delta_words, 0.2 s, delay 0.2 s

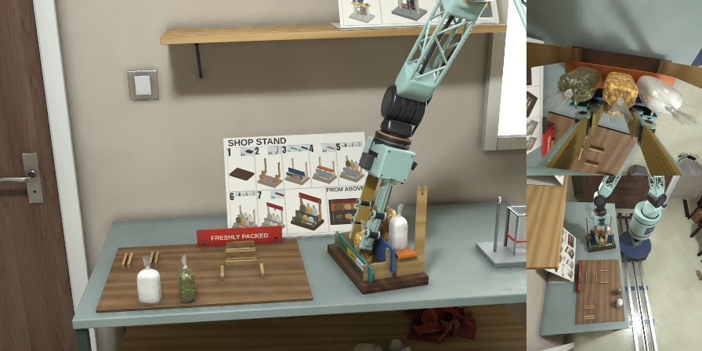R 230 649 1504, -28 96 -7, 25 0 -97, 52. Base. Camera 743, -1 31 95, 100 3 0

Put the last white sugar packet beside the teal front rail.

R left 8 up 53 near 4 tipaway 5 ccw 2 tipleft 1 B500500500
